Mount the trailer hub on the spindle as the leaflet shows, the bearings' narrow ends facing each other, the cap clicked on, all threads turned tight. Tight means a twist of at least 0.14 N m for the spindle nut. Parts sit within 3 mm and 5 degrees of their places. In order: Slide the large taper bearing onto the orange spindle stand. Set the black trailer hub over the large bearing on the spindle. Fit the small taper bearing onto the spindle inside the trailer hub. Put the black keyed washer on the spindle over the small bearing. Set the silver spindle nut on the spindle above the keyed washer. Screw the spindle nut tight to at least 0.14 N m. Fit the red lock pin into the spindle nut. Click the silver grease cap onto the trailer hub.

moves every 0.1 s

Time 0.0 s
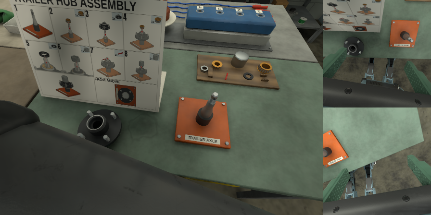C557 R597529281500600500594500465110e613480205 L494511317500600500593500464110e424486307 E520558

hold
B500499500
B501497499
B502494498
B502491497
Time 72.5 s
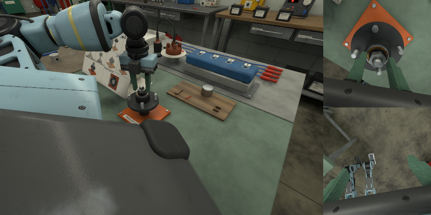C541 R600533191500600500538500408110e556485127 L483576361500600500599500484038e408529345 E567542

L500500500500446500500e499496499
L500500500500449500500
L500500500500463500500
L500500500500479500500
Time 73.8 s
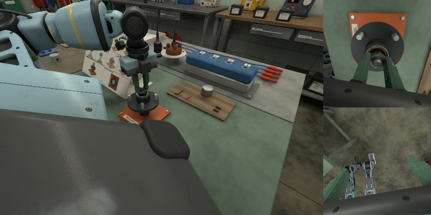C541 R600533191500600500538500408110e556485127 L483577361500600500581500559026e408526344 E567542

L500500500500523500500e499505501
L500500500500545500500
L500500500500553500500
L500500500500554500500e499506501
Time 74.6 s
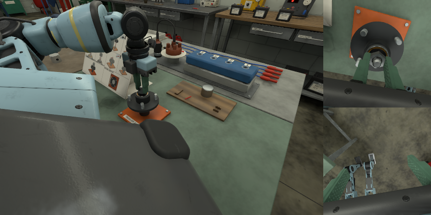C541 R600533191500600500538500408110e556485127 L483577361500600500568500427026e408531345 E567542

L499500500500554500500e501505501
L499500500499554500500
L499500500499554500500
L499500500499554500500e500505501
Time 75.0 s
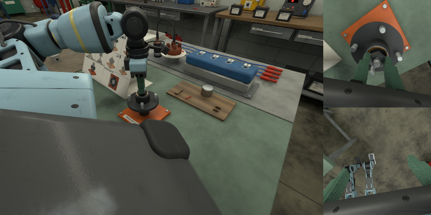C541 R600533191500600500538500408110e556485128 L483577361500600500493500400026e408532346 E567542

L499500500499554500500
L499500500499554500500
L499500500499554500500e500505501
L499500501499554500500
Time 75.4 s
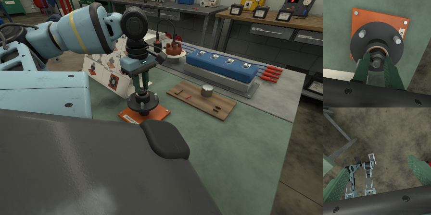C541 R600533191500600500538500408110e556485128 L483576361500600500422500437026e408534346 E567542

L499500501499554500500
L499500501500553500500e501504501
L499500501500554500500
L500500501500552500500
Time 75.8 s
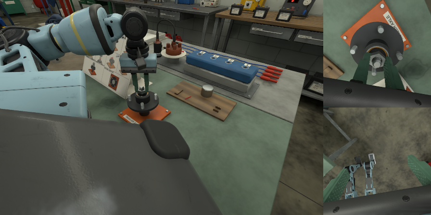C541 R600533191500600500538500408110e556485128 L483577361500600500401500513026e409536347 E567542

L500500501500537500500
L500500501500521500512e501504501
L500500501500509500500
hold
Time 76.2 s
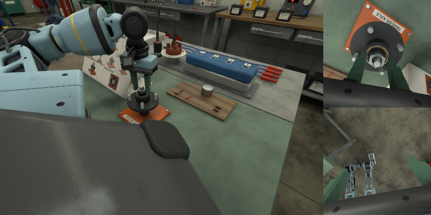C541 R600533191500600500538500408110e556485127 L483576361500600500408500540038e409536347 E567542

hold
L500500500500496500500
L500500500500477500500
L500500500500457500500
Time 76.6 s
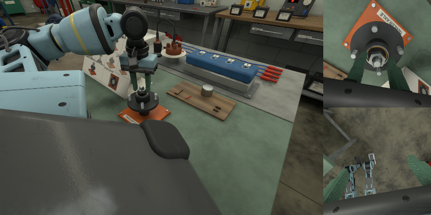C541 R600533191500600500538500408110e556485127 L483576362500600500402500518038e409536347 E567542

L500500500500448500500e500499500
L500500500500446500500
L500500500500446500500
L500500500500446501500
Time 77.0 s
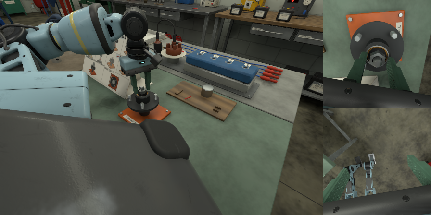C541 R600533191500600500538500408110e556485127 L483577362500600500419500441038e408535346 E567542

L500500499500447500500e499498499
L500500499500446500500
L500500500500446500500
L500500500500446500500e500496499
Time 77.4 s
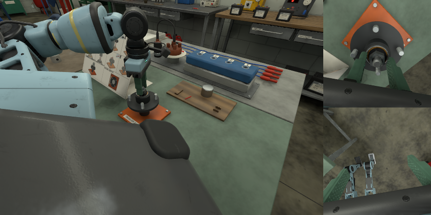C541 R600533191500600500538500408110e556485127 L483577361500600500478500403038e408532346 E567542

L500500500500446500500
L500500500500446500500e499498499
L500500500500446500500
L500500500500446500500
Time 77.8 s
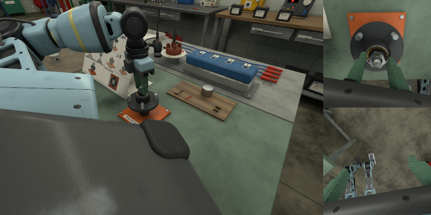C541 R600533191500600500538500408110e556485127 L483577361500600500556500417038e408531345 E567542

L500500500500446500500e500496499
L500500500500446500500
L500500501500446500500e500497499
L500500500500446500500
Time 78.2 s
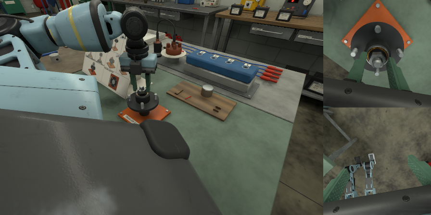C541 R600533191500600500538500408110e556485127 L483577362500600500599500484038e408529345 E567542

L500500500500446500500
L500500500500449500500e500496499
L500500500500463500500
L500500500500479500500
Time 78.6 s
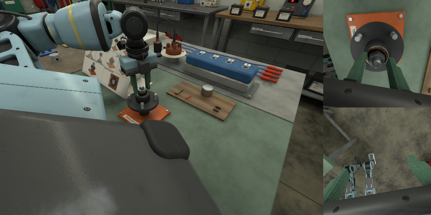C541 R600533191500600500538500408110e556485127 L483577361500600500583500555038e408527344 E567542

L500500500500491500500
hold
hold
L500500500500500500476
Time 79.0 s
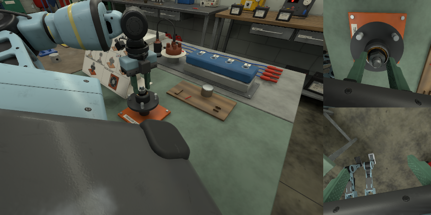C541 R600533191500600500538500408110e556485127 L483577361500600500581500559038e408527344 E567542

hold
hold
hold
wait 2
L500500500500523500500
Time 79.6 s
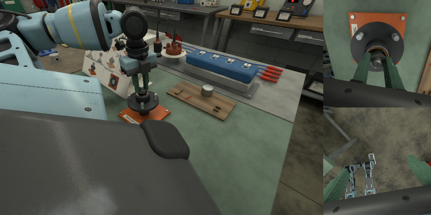C541 R600533191500600500538500408110e556485127 L483577361500600500580500559026e408527344 E567542

L500500500500546500500e500506502
L500500500500553500500
L500500500500553500500
L500500500500554500500e501507502
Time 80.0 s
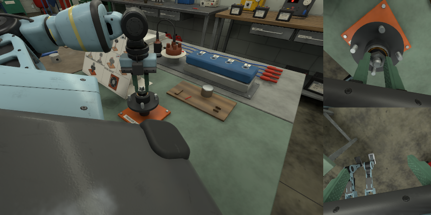C541 R600533191500600500538500408110e556485127 L483577361500600500600500500026e408529345 E567542

L500500500500555500500
L500500500500554500500
L500500500500554500500e500505501
L499500500500554500500
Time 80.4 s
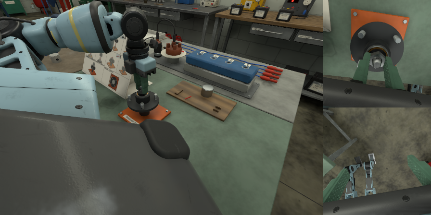C541 R600533191500600500538500408110e556485127 L483577361500600500560500420026e408531345 E567542

L499500500499554500500
L499500500499554500500e502505502
L499500500500554500500
L499500500500554500500
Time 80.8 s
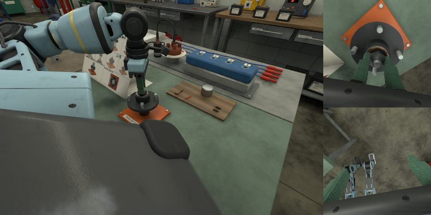C541 R600533191500600500539500408110e556485127 L483577361500600500483500401026e408533346 E567542

L499500500499554500500e502506502
L499500500499554500500
L499500501500554500500
L499500501500554501500
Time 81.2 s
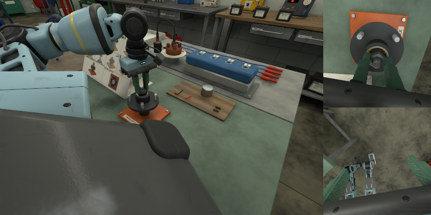C541 R600533191500600500538500408110e556485127 L483577361500600500423500437026e408534346 E567542

L499500501500554501500e502504502
L499500501500554500500
L500500501500551500500
L500500501500537500500
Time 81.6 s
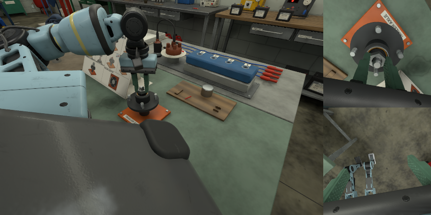C541 R600533191500600500538500408110e556485128 L483577361500600500402500522026e408535346 E567542

L500500501500521500512e501503501
L500500501500510500500
hold
hold
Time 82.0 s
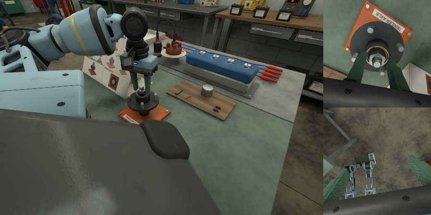C541 R600533191500600500538500408110e556485127 L483577361500600500409500541038e409536347 E567542

L500500500500496500500
L500500500500477500500
L500500500500457500500e501498500
L500500500500448501500
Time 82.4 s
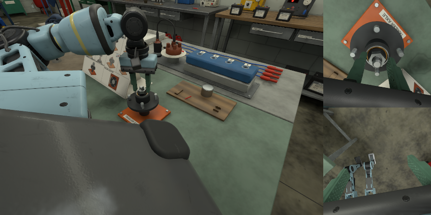C541 R600533191500600500538500408110e556485127 L483577362500600500400500508038e408536346 E567542

L500500500500446500500
L500500500500446500500e499498499
L500500499500446500500
L500500500500446500500
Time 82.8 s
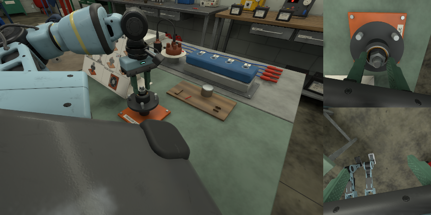C541 R600533191500600500538500408110e556485127 L483577361500600500426500433038e408534346 E567542

L500500500500446501500e500497500
L500500500500446500500
L500500500500446500500e499498499
L500500500500446500500
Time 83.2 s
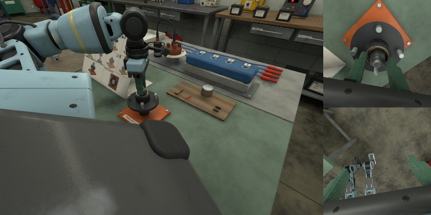C541 R600533191500600500538500408110e556485127 L483577361500600500498500400038e408532346 E567542

L500500500500446500500
L500500500500446500500e500496499
L500500500500446500500
L500500500500446500500e500496499
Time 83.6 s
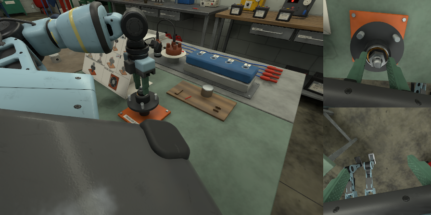C541 R600533191500600500538500408110e556485127 L483577361500600500571499430038e408531345 E567542

L500500500500446501500
L500500500500447500500e500497499
L500500500500446500500
L500500500500446500500
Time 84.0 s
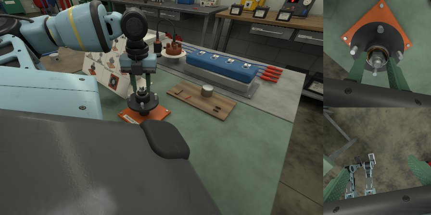C541 R600533191500600500538500408110e556485127 L483577361500600500600500504038e408528345 E567542

L500500500501449500500e500496499
L500499500501463500500
L500500500500479500500
L500500500500490500500
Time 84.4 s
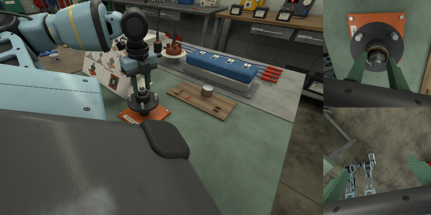C541 R600533191500600500538500408110e556485127 L483577361500600500582500557038e408527344 E567542

hold
hold
L500500500500501500476
hold
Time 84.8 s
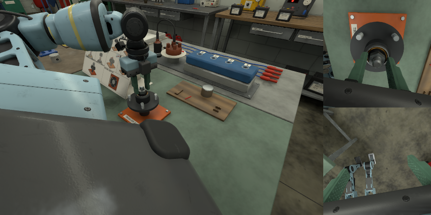C541 R600533191500600500538500408110e556485127 L483577361500600501580500559036e408527344 E567542

hold
hold
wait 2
L500500500500521500500
L500500500499543500500e499505501
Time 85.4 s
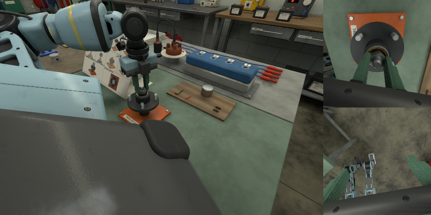C541 R600533191500600500538500408110e556485127 L483577361500600501587500549026e408527344 E567542

L500500500499550500500
L500500500500550500500
L500500500500551500500e499506501
L500501500500552500500
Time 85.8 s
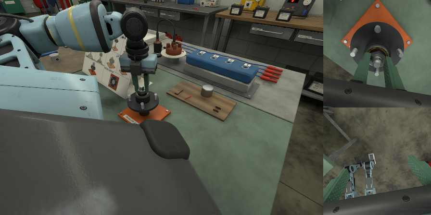C541 R600533191500600500538500408110e556485127 L483577361500600500597500474026e408529345 E567542

L500501500500551500500
L500501500500551500500e501506502
L500501500499551500500
L499501500499551500500
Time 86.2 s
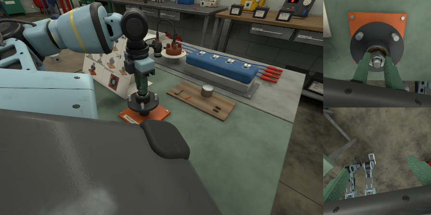C541 R600533191500600500539500408110e556485128 L483577361500600500551500414026e408532346 E567542

L499500500500551500500e501505501
L499500500500551500500
L499500500500550500500
L499500500500551500500e501504501
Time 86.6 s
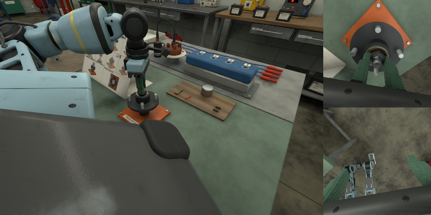C541 R600533191500600500538500408110e556485127 L483577361500600500477500403026e408533346 E567542

L499500500500551500500
L499500500500551500500
L499501501500551500500e501504501
L499501501500551500500
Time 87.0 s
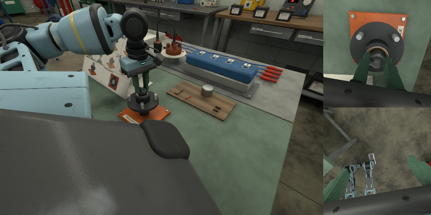C541 R600533191500600500538500408110e556485128 L483577361500600500416500446026e408535346 E567542

L499501501500551500500
L500501501500551500500e501504501
L500501501500551500500
L500501501500549500500
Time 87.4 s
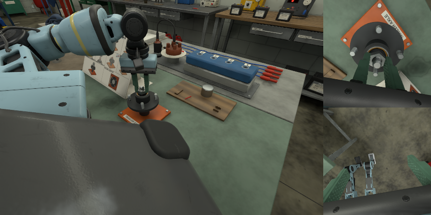C541 R600533191500600500538500408110e556485128 L483577361500600500401500511026e408536347 E567542

L500500501500535500500
L500500501500521500500
L500500500500512500500
Le501504501
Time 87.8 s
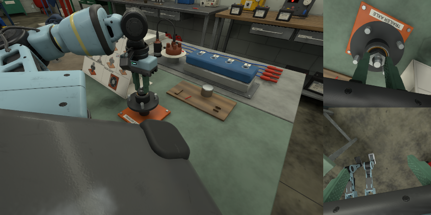C541 R600533191500600500538500408110e556485127 L483577362500600500414500551027e408536346 E567542

hold
hold
L499500500500503501517
hold
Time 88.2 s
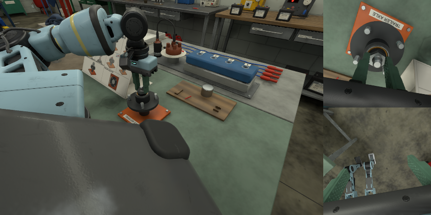C541 R600533191500600500538500408110e556485127 L483577362500600500415500552033e409537347 E567542

hold
L500500500
L500498500
L502489500500502500500
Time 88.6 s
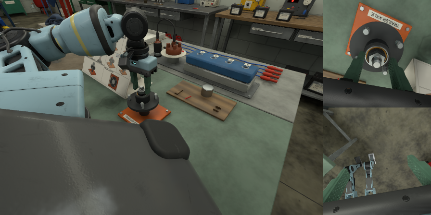C541 R600533191500600500538500408110e556485127 L483577362499600500416499554044e409537347 E567542

L505479502500505500500e507496506
L518478508500507500500e519495515
L532485514500508500473
L539501518500509500500
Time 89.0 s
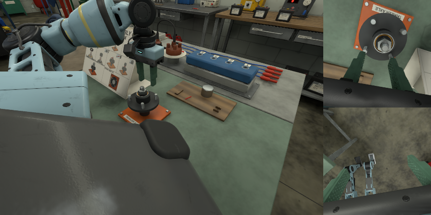C541 R600533191500600500538500408110e556485128 L489569364500600500420500561044e418536353 E567542

L541515519500509500500
L539523518500509500500
L538526517500509500500
L537528517501509500500
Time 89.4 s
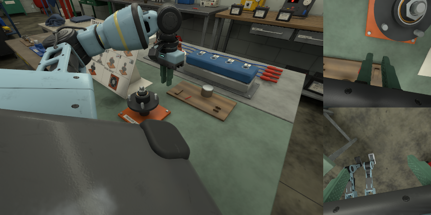C541 R600533191500600500538500408110e556485128 L508577372499600499431500572017e434540361 E567542

L536530517501509500500
L536531517500509499500
L534531516500509499500
L526527513501508500500
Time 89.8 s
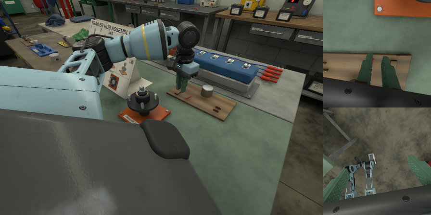C541 R600533191500600500538500408110e556485127 L522589379500600499440500580017e449546365 E567542

L519522509501506500500
L511516506501504499500
L505512503
L501506501
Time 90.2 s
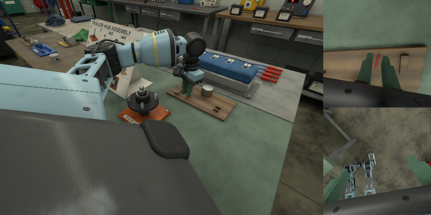C541 R600533191500600500538500408110e556485127 L529598382500600500447500585017e454549366 E567542

L500502500500501500500
hold
L500500500500500500500
L500501500
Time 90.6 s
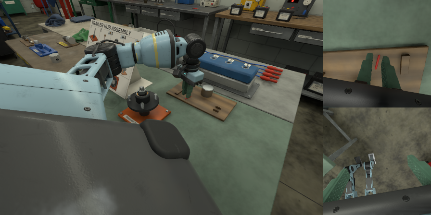C541 R600533191500600500538500408110e556485127 L530598382500600500447500585017e454549366 E567542

L499507502
L498514505
L499514504500499500500
L500510501
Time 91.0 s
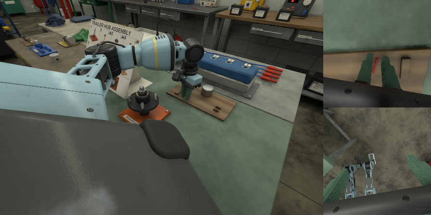C541 R600533191500600500538500408110e556485127 L529603383500600500447500585017e454550366 E567542

L500506500
L500504500
L500503500
L500502500
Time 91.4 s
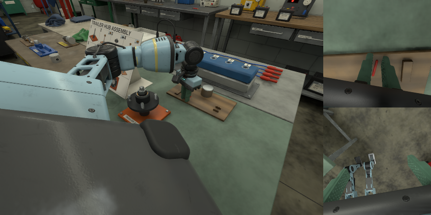C541 R600533191500600500538500408110e556485127 L529605383500600500446500584017e454551366 E567542

hold
L500501500500500500483
hold
hold
hold
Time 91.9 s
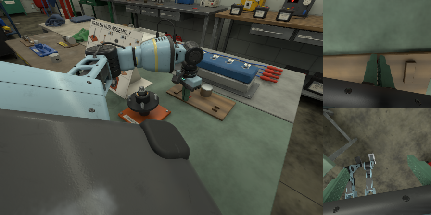C541 R600533191500600500538500408110e556485128 L529605383500600500447500584004e454551366 E567542

hold
hold
L497488499500499500500
L494473497500498500500e493490500
L486462491500496500500e485485499
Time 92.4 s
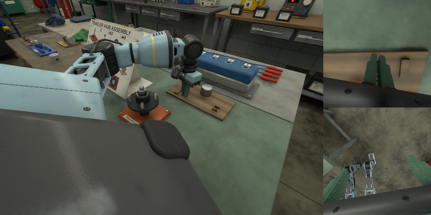C541 R600533191500600500538500408110e556485127 L527598382500600500445500583004e452549365 E567542

L477459486500495500500
L470461482500496500500
L465465479499496501500
L463468478499495501500
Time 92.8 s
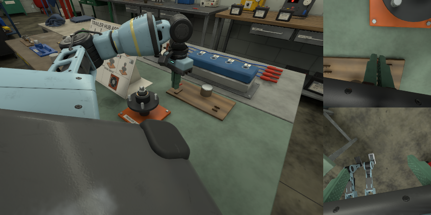C541 R600533191500600500538500408110e556485127 L513581374500600500439500579004e440542363 E567542

L462470477499495500500
L460472476499495500500
L459473476500495500500e465491483
L458476475500495501500
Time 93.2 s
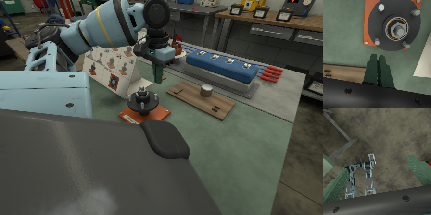C541 R600533191500600500538500408110e556485128 L496569364501600501433500574004e424537357 E567542

L457481474499495500500
L456490474499495500500e456480465
L458500475499496500500e455476458
L470513481499496501500
